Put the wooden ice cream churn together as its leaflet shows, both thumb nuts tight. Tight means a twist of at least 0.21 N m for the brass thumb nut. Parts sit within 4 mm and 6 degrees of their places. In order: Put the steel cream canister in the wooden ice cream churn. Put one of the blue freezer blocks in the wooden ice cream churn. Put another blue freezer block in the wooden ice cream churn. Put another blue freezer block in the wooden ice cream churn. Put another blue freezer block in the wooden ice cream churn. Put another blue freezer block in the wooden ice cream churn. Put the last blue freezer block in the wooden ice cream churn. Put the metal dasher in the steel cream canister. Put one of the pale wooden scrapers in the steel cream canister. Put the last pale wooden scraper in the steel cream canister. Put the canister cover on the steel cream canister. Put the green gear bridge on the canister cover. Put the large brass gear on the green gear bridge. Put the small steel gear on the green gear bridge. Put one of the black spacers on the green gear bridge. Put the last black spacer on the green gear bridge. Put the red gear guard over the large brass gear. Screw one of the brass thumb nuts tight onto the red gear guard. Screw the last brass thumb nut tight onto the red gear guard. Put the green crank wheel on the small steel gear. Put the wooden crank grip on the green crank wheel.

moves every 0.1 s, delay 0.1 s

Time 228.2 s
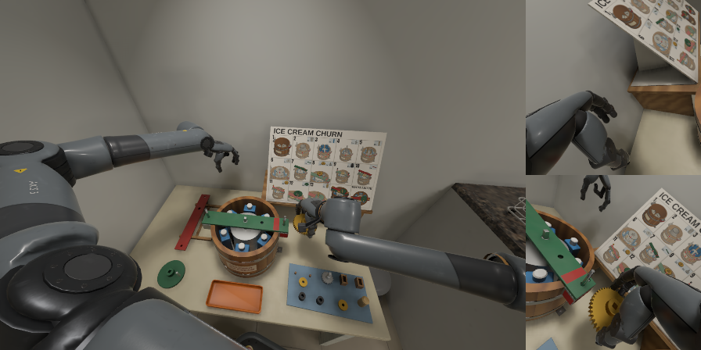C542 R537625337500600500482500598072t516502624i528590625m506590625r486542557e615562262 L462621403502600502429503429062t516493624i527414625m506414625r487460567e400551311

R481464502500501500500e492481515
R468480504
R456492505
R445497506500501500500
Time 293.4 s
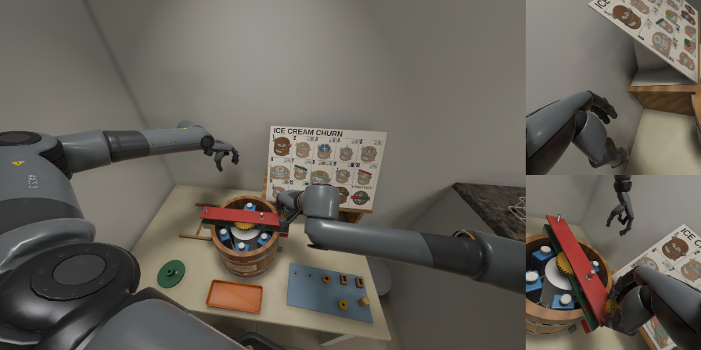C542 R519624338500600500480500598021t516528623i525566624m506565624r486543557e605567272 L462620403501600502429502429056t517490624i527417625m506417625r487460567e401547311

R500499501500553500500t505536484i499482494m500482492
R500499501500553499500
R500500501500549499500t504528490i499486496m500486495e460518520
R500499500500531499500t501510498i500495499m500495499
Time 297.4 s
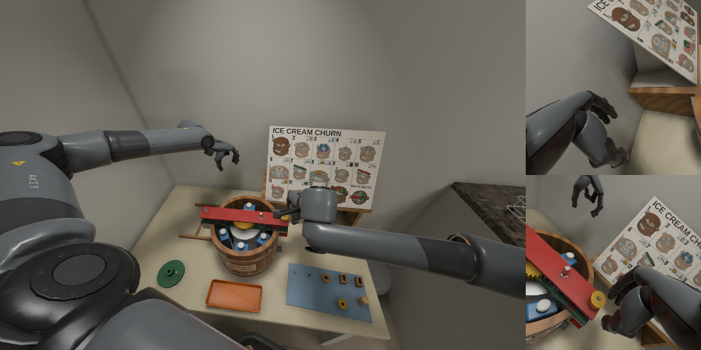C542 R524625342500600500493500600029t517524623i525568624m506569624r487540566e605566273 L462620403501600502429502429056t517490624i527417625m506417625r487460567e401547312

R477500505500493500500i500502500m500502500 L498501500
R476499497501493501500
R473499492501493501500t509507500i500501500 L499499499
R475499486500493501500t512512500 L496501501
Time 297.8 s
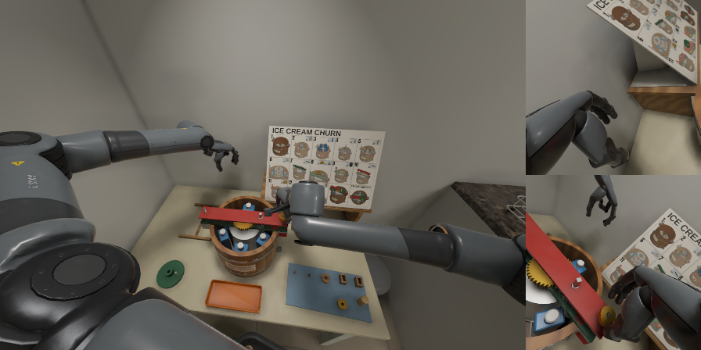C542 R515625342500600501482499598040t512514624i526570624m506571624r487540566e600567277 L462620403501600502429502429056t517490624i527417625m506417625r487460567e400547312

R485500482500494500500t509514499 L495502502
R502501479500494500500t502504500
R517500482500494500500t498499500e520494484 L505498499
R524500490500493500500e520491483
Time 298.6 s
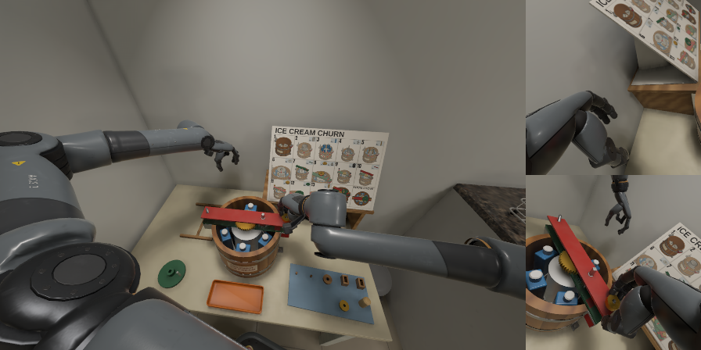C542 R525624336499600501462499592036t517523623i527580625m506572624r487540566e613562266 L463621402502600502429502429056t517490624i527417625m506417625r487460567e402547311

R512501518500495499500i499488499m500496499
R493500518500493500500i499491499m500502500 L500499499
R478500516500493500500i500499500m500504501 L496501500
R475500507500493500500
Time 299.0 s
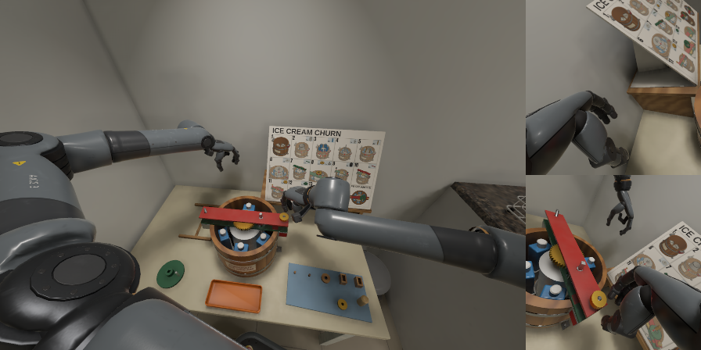C542 R522625344500600500453500588029t517523623i525568624m506569624r487540566e608561271 L462620403501600502429502429056t517490624i527417625m506417625r487460567e401547312

R477499496500493500500i500503500 L497500500
R478499488500493501500
R478499482500493501500t508508500i500501500
R483499478501493500500t510513500e503497498 L497500499
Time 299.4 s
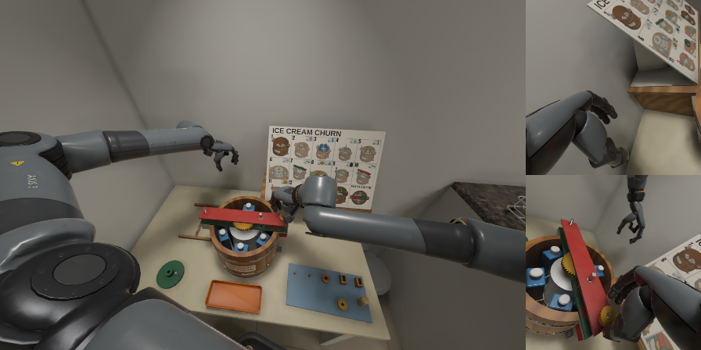C542 R514625340500600500443500582040t513514624i526571624m506570624r487540566e604561274 L462620403501600502429502429056t517490624i527417625m506417625r487460567e400547312

R494500477500493500500t508514499e509496492
R510501482500494500500t501504500e514496486
R522500490500494500500t499499500e516491484 L504499500
R525500500499493500500t497497500
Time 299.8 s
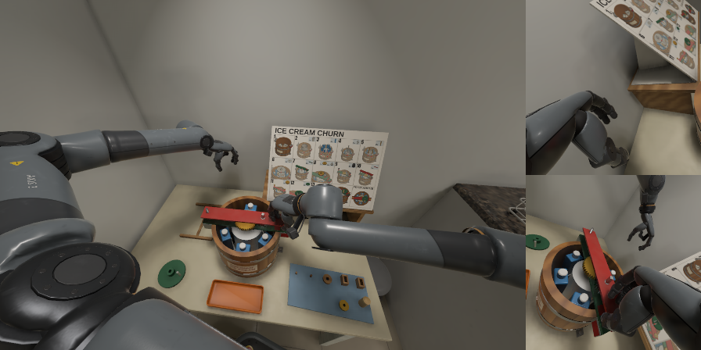C542 R517625332500600501435499576030t519526623i526571625m506573625r487540566e611558269 L462620403502600502429502429056t517490624i527417625m506417625r487460567e401547311

R524501510499494500500 L503500500
R525502518500495499500m500490498
R522502519499495500500m500485497
R516502522499495499500i499493499m500487497 L504499500
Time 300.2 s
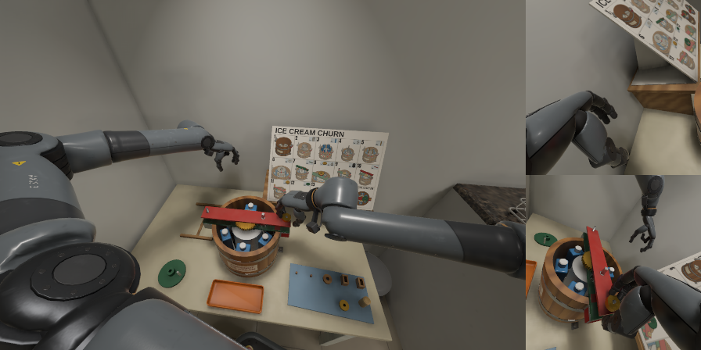C542 R525624338499600501427499569036t517524623i526579625m506572625r487540566e613553268 L463621403502600502429502429056t517490624i527417625m506417625r487460567e402547311

R504502521500494499500i499489498m500496499
R487500514500493500500i499491499m500502501
R474499506500493500500i500499500e484497518 L497500500
R474499496500493500500 L495500499
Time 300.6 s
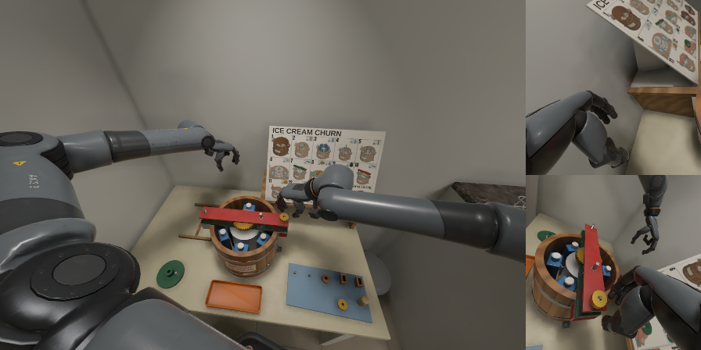C542 R520625344500600500421500561029t517523623i525568624m506569624r487540566e605551275 L463620403501600502429502429056t517490624i527417625m506417625r487460567e401547311

R480499488500493500500i500502500 L496500499
R484499480500493500500
R485500477500494501500t508507500i500501500
R487499484500496501500t511512500
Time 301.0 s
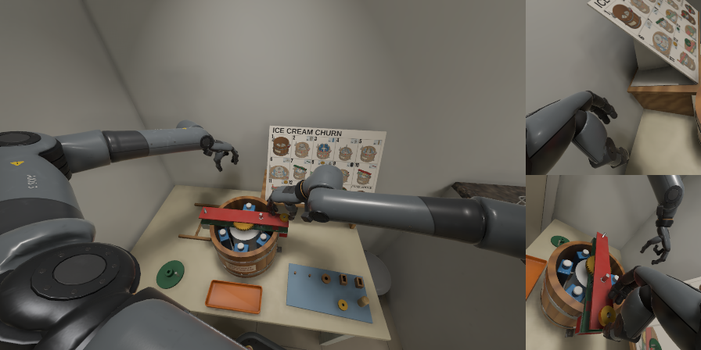C542 R514625338500600500415500552040t512513624i526570624m506570625r487540566e603551275 L462620402501600502429502429056t517490624i527417625m506417625r487460567e400547311

Rt508514500
Rt504510499
R502501501t500503500
R505500498t498498500 L504500500
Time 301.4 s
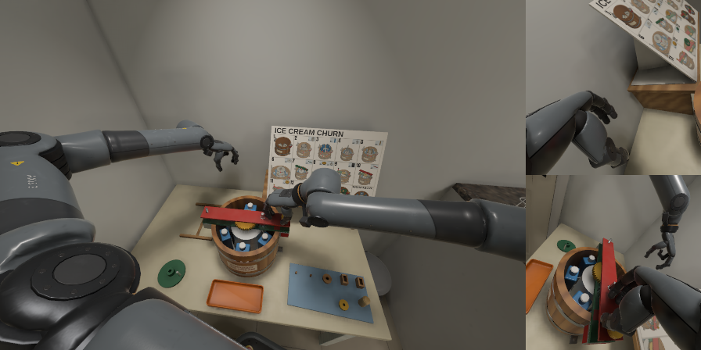C542 R513625337500600500414500551026t520527623i526570624m506570625r487540566e605551275 L462620402502600502429502429056t517490624i527417625m506417625r487460567e401547311

R507500489t497496500
R510500482t497495500 L501499499
R515501487t498497500
R520501498t499499500
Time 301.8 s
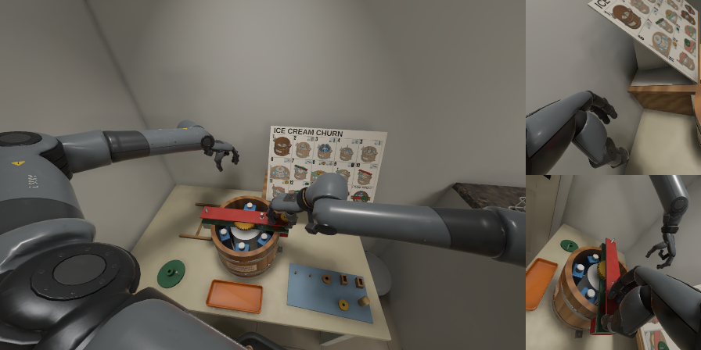C542 R518625332500600501414499551031t517523623i526570624m506570625r487540566e609551271 L463620403501600502429502429056t517490624i527417625m506417625r487460567e401547312

R519501508
R517501517500500499500e499493501 L500500501
R518501523m500491498 L500500501
R516502522m500487497 L503501501
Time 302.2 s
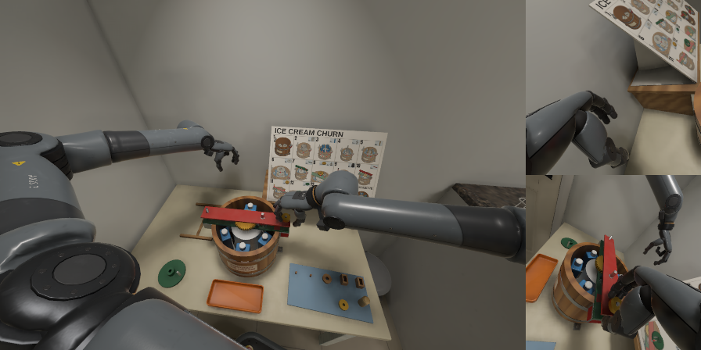C542 R523625337499600500413499550038t517523623i526576625m506577626r487540566e610549271 L463621403502600502429503429056t517490624i527417625m506417625r487460567e402547312

R510501522m500489497
R499501520i499490499m500498499
R486500512i499492499m500502500
R476499503i500498500m500503501 L497499499
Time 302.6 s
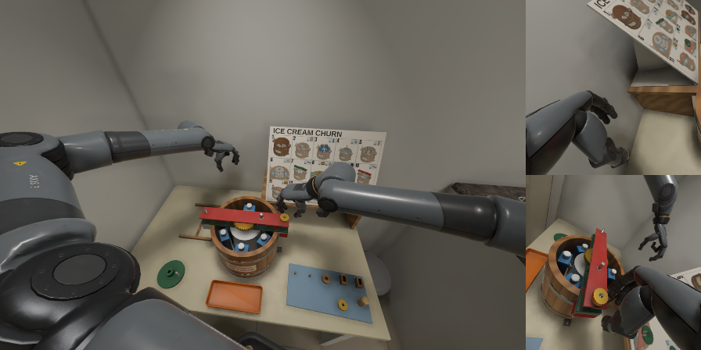C542 R522626345500600500414500551030t517523623i526569624m506568624r487540566e604550275 L462621403501600502429502429056t517490624i527417625m506417625r487460567e401547311

R477499493i500501500m500502501
R483500485e499497501 L498500499
R486500480t504503500e502498499
R487500476t509507500e505500496
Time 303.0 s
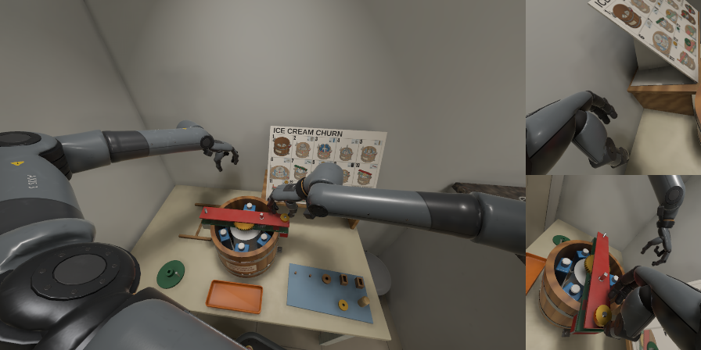C542 R515625340501600501414500551041t508513623i526570624m506570625r487540566e603549276 L462621402501600502429502429056t517490624i527417625m506417625r487460567e400547311

R493500473t512513500
R502499477t509515499 L496500499
R514499488t502505500
R522502498t498499500
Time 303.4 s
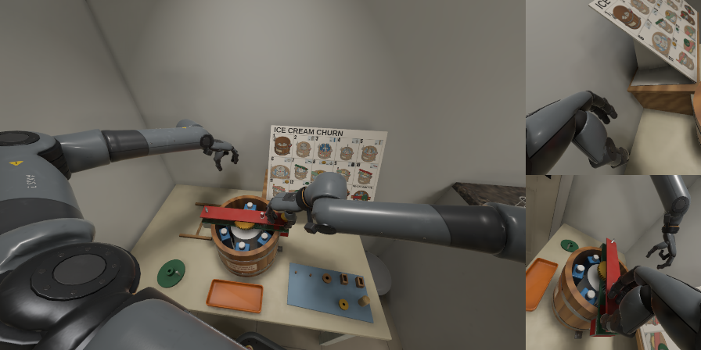C542 R518624332500600501414500551028t520526623i526570624m506570625r487540566e609548272 L462620403502600502429503429056t517490624i527417625m506417625r487460567e402547311

R522502507 L504500500
R518500516
R518501522m500491498 L502500501
R515502522m500487497e496496504
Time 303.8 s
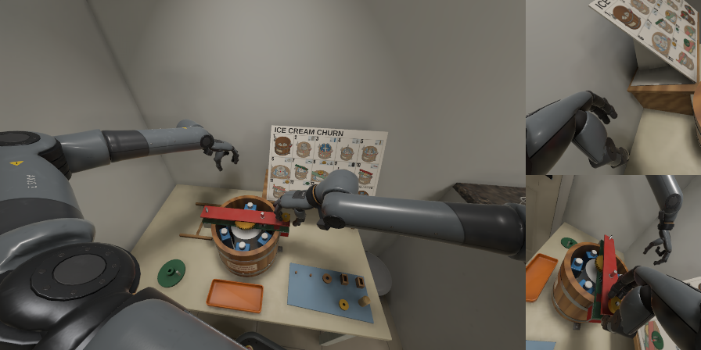C542 R524624337499600500413499550037t517523623i526576625m506577626r487540566e610548271 L463620403502600502429503429056t517490624i527417625m506417625r487460567e402547312

R510502523m500489497
R500501520500501500500i499490499m500498499
R486499511m500502501
R476499502i500499500 L498500499
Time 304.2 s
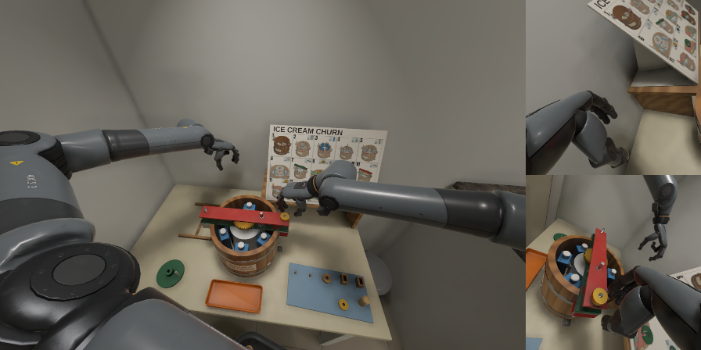C542 R522624345499600500414499551029t517523623i526569624m506568624r487540566e604547275 L462619403501600502429502429056t517490624i527417625m506417625r487460567e400546311

R476499493 L496500499
R483500486
R486501480
R487500475t509507500 L500499498
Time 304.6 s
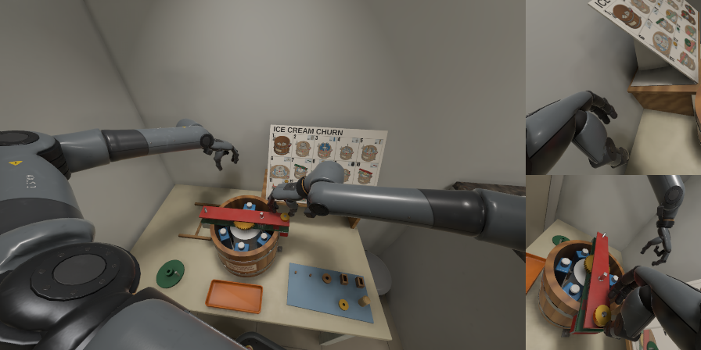C542 R515624341500600501414500551040t509513623i526570624m506570625r487540566e603547276 L462619402501600502429502429056t517490624i527417625m506417625r487460567e400546310

R492499473t511513500 L497499498
R502500477t509515499e513496488
R514501488t502505500e513495487
R522501498t498499500e510494489
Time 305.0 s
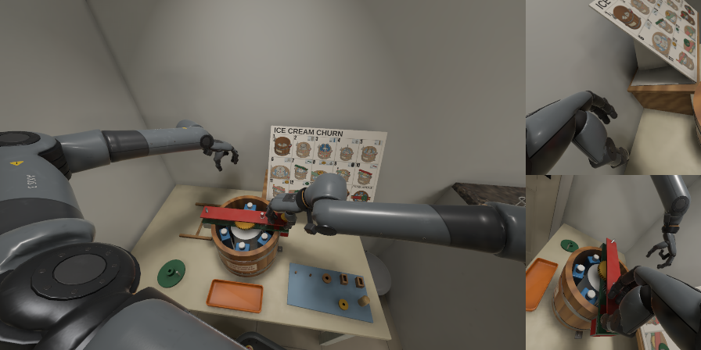C542 R518626332500600501414499551027t520526623i526570624m506570625r487540566e609548272 L462620403502600502429503429056t517490624i527417625m506417625r487460567e402547311

R522501507 L504501500
R518500516t498497500
R518501522m500491498 L502500500
R515501522m500487497
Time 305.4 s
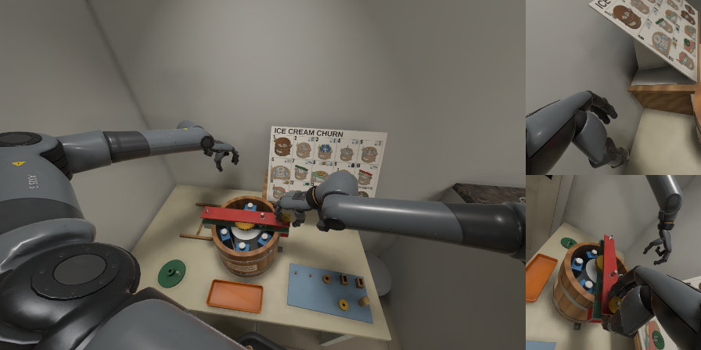C542 R524626337499600501413499550037t517523623i526576625m506578626r487540566e610547271 L463620403502600502429503429056t517490624i527417625m506417625r487460567e402547312

R511501523500502499500m500488497 L504500501
R501501520i499490499m500497499
R486500512i499493499m500502500
R475499503i500499500m500503501 L497499499
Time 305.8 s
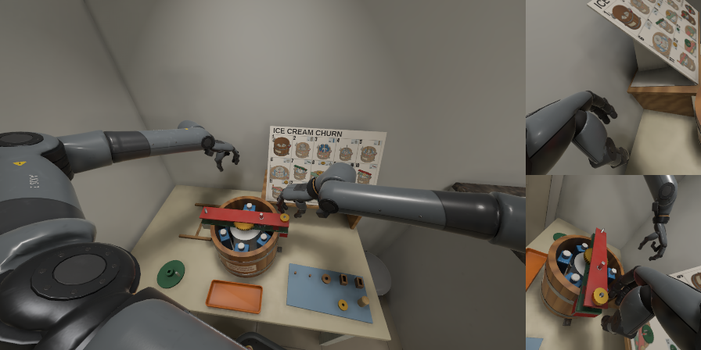C542 R522626345499600500414499551029t517523623i526569624m506568624r487540566e604548275 L463620403501600502429502429056t517490624i527417625m506417625r487460567e400547311

R476499493 L495500499
R483499486e497495502
R486499480t503503500i500501500e501497499 L500499499
R487500476t509506500e505501496
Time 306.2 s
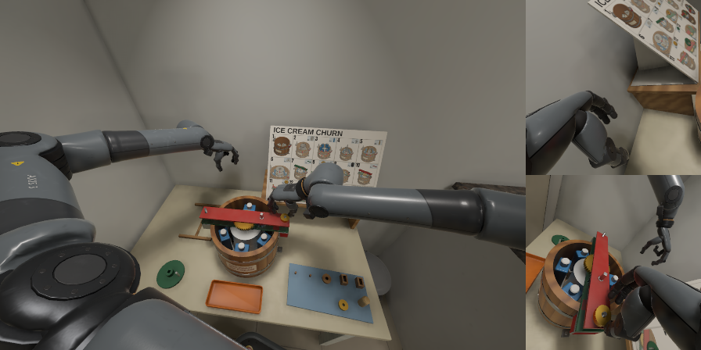C542 R516625341501600501414500551038t506516623i526570624m506570624r487540566e602546276 L462620402501600501429502429056t517490624i527417625m506417625r487460567e400547310

R493499474t512510501e508500493
R501499478t514514500
R511499499
R514501515t500501500
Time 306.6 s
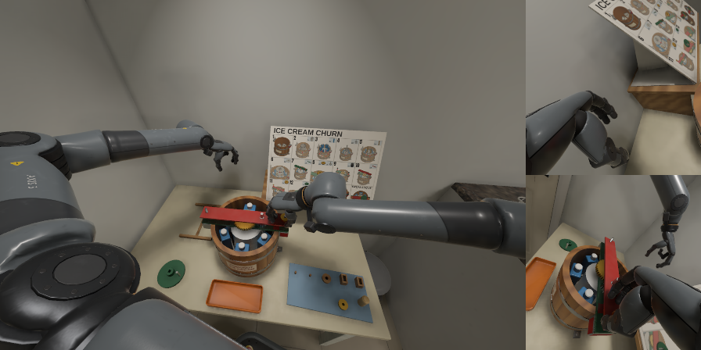C542 R517625336500600501414500551028t520526623i526570624m506570624r487540566e607547275 L462620403502600502429503429056t517490624i527417625m506417625r487460567e402547312

R511501515t497498500 L504502502
Rt497497500
R501499500t497499500 L501499500
hold
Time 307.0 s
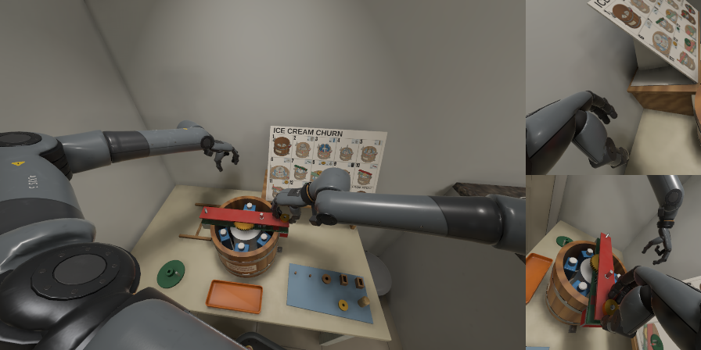C542 R519626338500600501414499552031t517523624i526570624m506570624r487540566e606546274 L462620403501600502429502429056t517490624i527417625m506417625r487460567e401547311

hold
R500499500 L499500500
R501499500499500500500t500503500i500498500m500497500
Rt500506500i500496500m500495500
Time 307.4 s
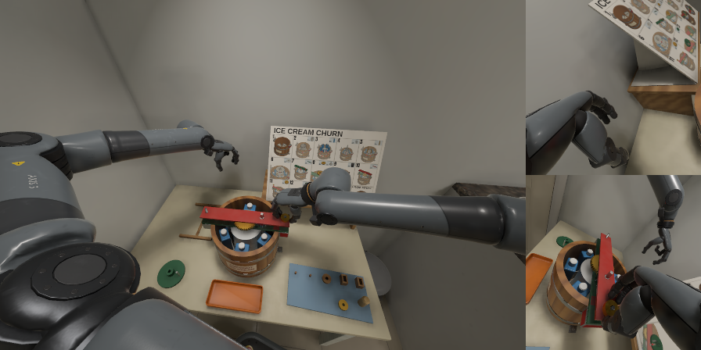C542 R519625338500600500414500552030t516523624i526570624m506570624r487540566e606546274 L462620403501600502429502429056t517490624i527417625m506417625r487460567e401547311

L500500499
Rt501500500i500496500m500495500
Ri500498500m500501500
Rt502515496i500494498m500494497r500500499
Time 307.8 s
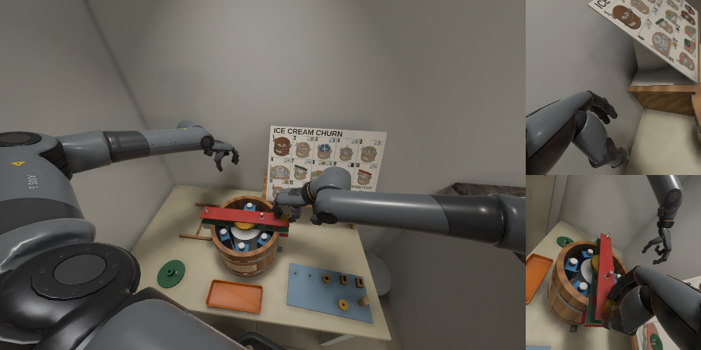C542 R520625338500600500414500552026t517524624i525567625m506566625r487540566e606546274 L462620403501600502429502429056t517490624i527417625m506417625r487460567e401547311

Rt503530490i499488496m500488494r500500497
Rt504540483i499483494m500482492
R500499499500501500500t503532488i499486496m500486495r500500497
R499499500500507500500t503528490i499487496m500487495r500500497
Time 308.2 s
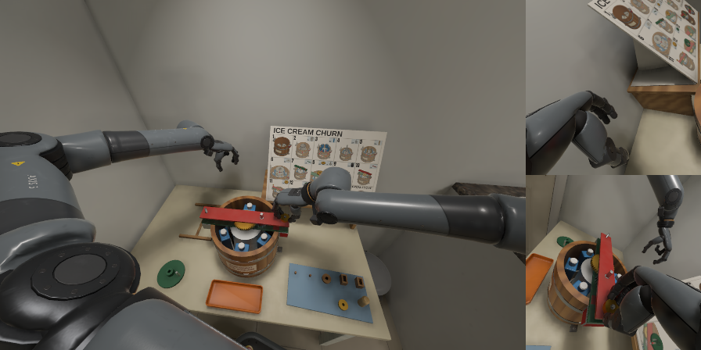C542 R520625338500600500415500552021t517528623i525566624m506565624r487540563e606546274 L462620403501600502429502429056t517490624i527417625m506417625r487460567e401547311

R499500500500512500500t503531488i499485495m500485494
R500500500500514500500t504535485i499484494m500484493r500500497
R500500500500515500500t505536484i499483494m500483492r500500497
R500500500500516500500t507536484
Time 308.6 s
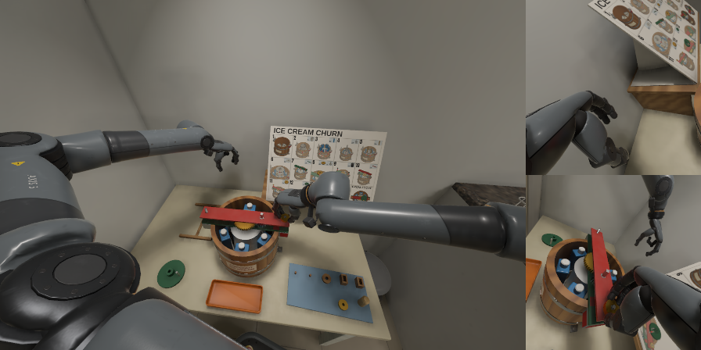C542 R520625338500600500427500568020t513528623i525565624m506565624r487540560e608550273 L462620403501600502429502429056t517490624i527417625m506417625r487460567e401547311

R500499500501516500500r500501498
R500499501501515500500
R501499501500515500500e499507501
R501499501500515500500t511536485i499485495m500482492r500501499
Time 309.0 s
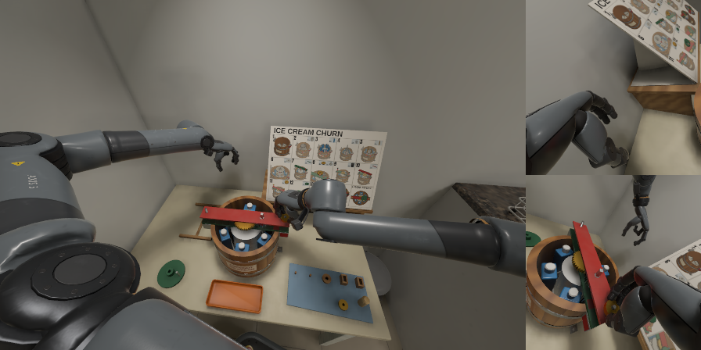C542 R519625338500600500445500583020t511529623i525564624m506566624r487541558e608554272 L462620403501600502429502429056t517490624i527417625m506417625r487460567e401547311

R501499501500516500500
R501499501500516500500t512535485r500501499
R501499501500515500500
R501499501500509500500t513536484
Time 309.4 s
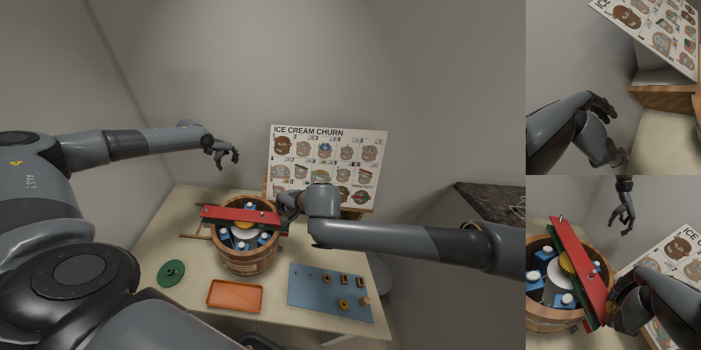C542 R519624338500600500465500594020t512529623i525564624m506566624r486542557e607558273 L462619403501600502429502429056t517490624i527417625m506417625r487460567e401547311

hold
hold
R501500501500506500500
R501501501500510500500
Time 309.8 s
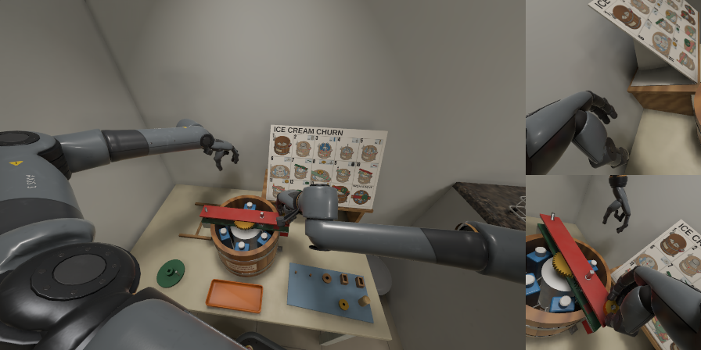C542 R519624338499600500470499595020t513529623i525564624m506565624r486542557e607559273 L462619403501600502429502429056t517490624i527417625m506417625r487460567e401547311

R501501501500507499500
Rt513536484i499484494
hold
R501501501500501500500
